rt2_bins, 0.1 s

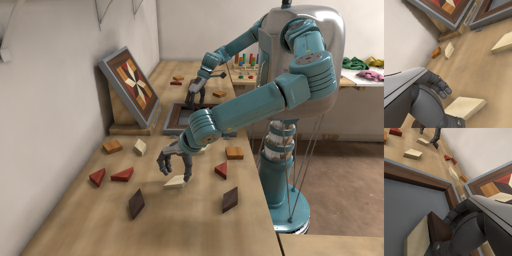R 428 14 54, 0 0 -100, 70 71 0, 35, tips 15 20 124, 21 70 126, 4 70 125. L 468 521 46, 0 0 -100, -85 53 0, 52, tips 15 -13 124, 21 -80 125, 4 -80 125. Base. Camera 390 1122 519, 5 -88 -47, -100 -5 0

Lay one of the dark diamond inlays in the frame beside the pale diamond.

0 129 127 126 128 130 126 200 128 128 128 128 128 128 128 128 128 128 128 128 128 128 128 117 128 128 128 128 128 128 128 128 128 128 128 128
